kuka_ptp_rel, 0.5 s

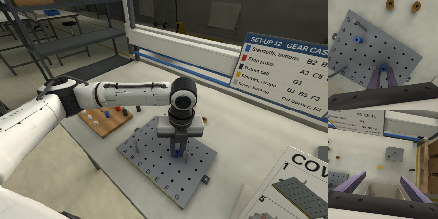R joints 124 64 -91 110 -81 105 -117, 438 -334 309, 28 -9 -95, -31 -95 0, 128. L joints 75 29 -81 105 78 -95 96, 420 90 41, 0 0 -100, 37 -93 0, 19. Torso joints 372. Base. Camera 148 31 498, 69 27 -67, 37 -93 0

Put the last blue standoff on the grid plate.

L: PTP_REL {A1 0.49, A2 -0.01, A3 0.40, A4 0.19, A5 0.56, A6 -0.55, A7 0.15}
L: GRIP(33.8)
